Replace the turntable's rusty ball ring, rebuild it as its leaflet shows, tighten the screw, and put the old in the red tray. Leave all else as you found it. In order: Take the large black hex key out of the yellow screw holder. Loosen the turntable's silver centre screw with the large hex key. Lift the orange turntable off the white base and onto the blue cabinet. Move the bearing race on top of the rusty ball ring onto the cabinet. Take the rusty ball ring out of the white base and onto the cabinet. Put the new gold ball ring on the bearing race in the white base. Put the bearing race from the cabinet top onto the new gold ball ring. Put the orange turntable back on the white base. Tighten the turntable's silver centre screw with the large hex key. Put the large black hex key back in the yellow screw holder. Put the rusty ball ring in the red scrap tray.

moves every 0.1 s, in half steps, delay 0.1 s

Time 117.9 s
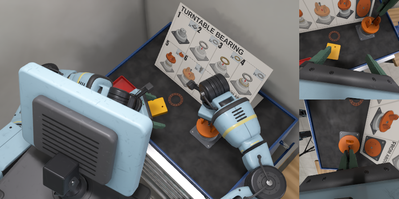C563 R534799381500600501527499596005e562754310 L489805390557581516527500404106e393783415

R500500496498384502500
R502500496498382500500e502498496
R502500496498382500500
R502500496498382500500
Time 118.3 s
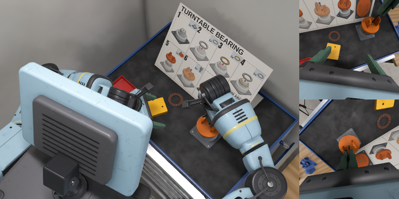C563 R534799380500600501453499589005e562754309 L489805390557581516527500404106e393783415

R502502496498382500500
R502500498498382500500
R502500498498390502500
R502502500498430502500
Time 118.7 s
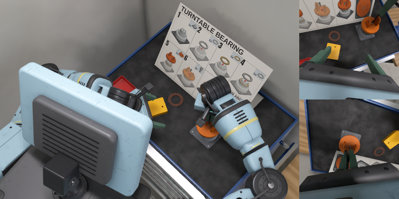C563 R534799379500600500402500522005e562755309 L489805390557581516527500404106e393783415

R502506500498474500500
R500510500
R500512500500500500500
R500508500
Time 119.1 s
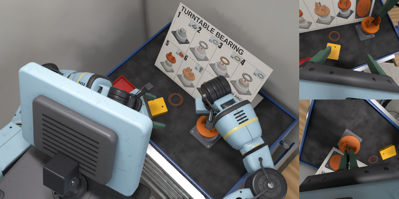C563 R535800379500600499400500501005e562756309 L489805390557581516527500404106e393783415

hold
hold
R498504500502546500500
R496504502502594498500e500494500
R496504502502614500500
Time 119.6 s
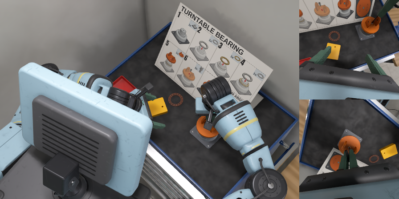C563 R534801379500600500403500523005e562755309 L489805390557581516527500404106e393783415

R498504504502616500500
R498504504502618500500
R498504504502620500500
R500504504502622498500
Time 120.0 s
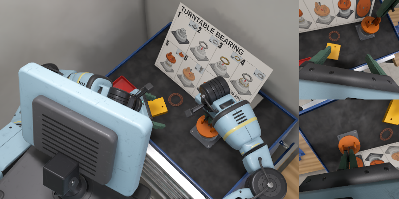C563 R534801380500600500444500583005e562755309 L489805390557581516527500404106e393784415

R500504504502622498500e498494502
R502504504502622500500
R504504504502622500500
R504504504502622500500
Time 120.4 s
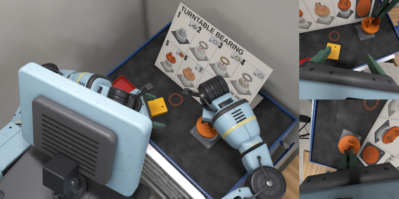C563 R534801381500600500540500592005e562755310 L489805390557581516527500404106e393783415

R504504504502622498500
R504504502502622498500e500494500
R506504500502622498500
R506504500502622498500
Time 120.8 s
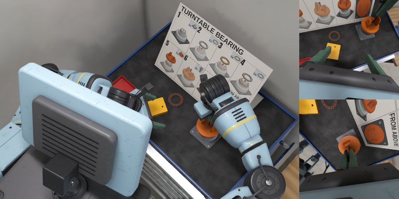C563 R534801381500600500593500537005e561754310 L489805390557581516527500404106e393783415

R506504500502622498500
R506504498502622498500
R504504496502622498500e502494496
R504504496502622498500
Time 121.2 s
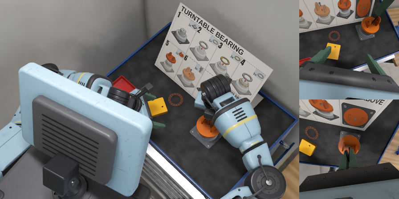C563 R535801381500600500588500452005e562754310 L489805390557581516527500404106e393783415

R504504496502622500500
R502504496502620500500
R502504496500618500500
R500504496500616498500e500492498
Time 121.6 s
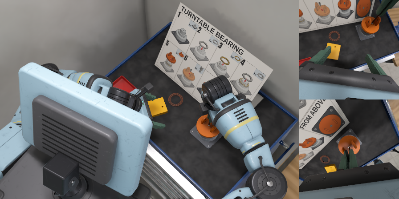C563 R536801381500600500518500402005e562753309 L489805390557581516527500404106e393783415

R498504496500616498500
R498504496502586498500
R500504498500540500500
hold
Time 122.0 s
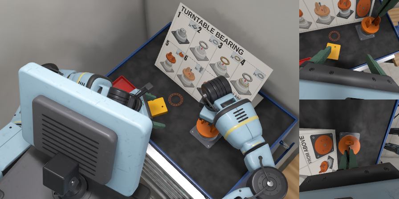C563 R535801380500600500442500418005e562752308 L489805390557581516527500404106e393783415

hold
R500504500500500500500
R500502500500490500500
R502498500500480500500
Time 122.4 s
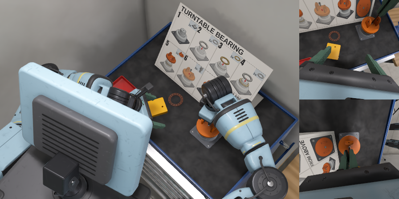C563 R536801380500600500441500419005e562752308 L489805390557581516527500404106e393783415

R502492500500484500500
R500488500500486500500
R502490502498452500500 L500500500
R502494504498408500500
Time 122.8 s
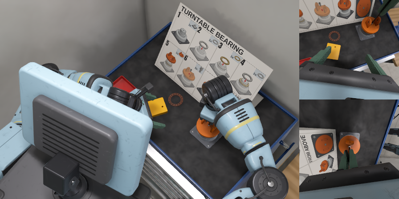C563 R536799380500600500451500413005e562751308 L489805390557581516527500404106e393783415

R500498504498386500500
R500500504498382500500
R498502504498382502500
R498502504498382502500
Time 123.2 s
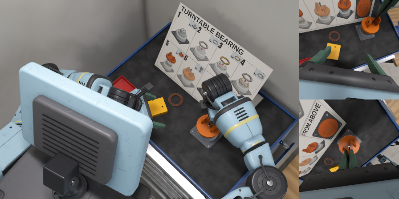C563 R536799381501600499535499406005e562752310 L489805390557581516527500404106e393783415

R498500504500384500500
R498500502500382500500e500496500
R496500502498382500500
R496500502498382502500
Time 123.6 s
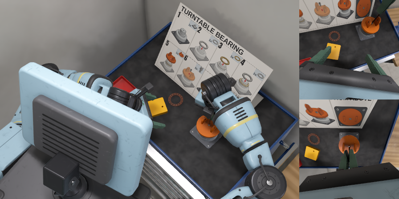C563 R535799381501600500594499466005e562752310 L489805390557581516527500404106e393783415

R496500500498382502500
R496502498498382500500
R496502498498384500500
R496500498498382502500
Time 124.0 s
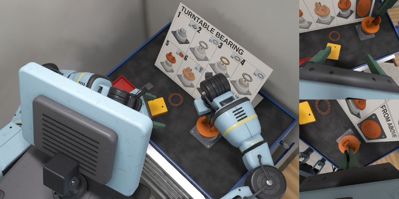C563 R534799381500600501591499541005e562753310 L489805390557581516527500404106e393783415

R496500498498382502500
R498500496498382500500
R500500496498382500500
R500500496498382502500
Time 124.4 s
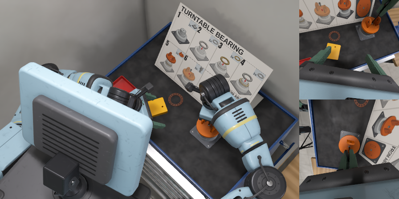C563 R534799381500600501528499596005e562755310 L489805390557581516527500404106e393783415

R500502496498382502500
R502500496498382500500e502496496
R502500496498382500500
R502500498498382500500
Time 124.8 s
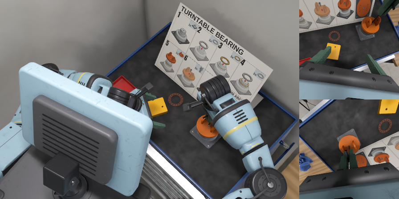C563 R534799380500600500444500583005e562755309 L489805390557581516527500404106e393784415

R502500498498382500500
R504500498498390500500
R502504498498430500500
R500506500
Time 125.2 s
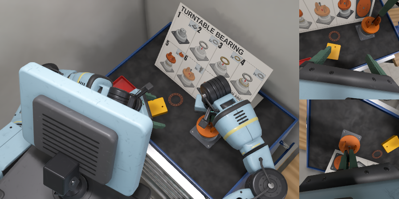C563 R535799379500600500401500513005e562755309 L489805390557581516527500404106e393784415

R500510500500496500500
R500512500
hold
hold
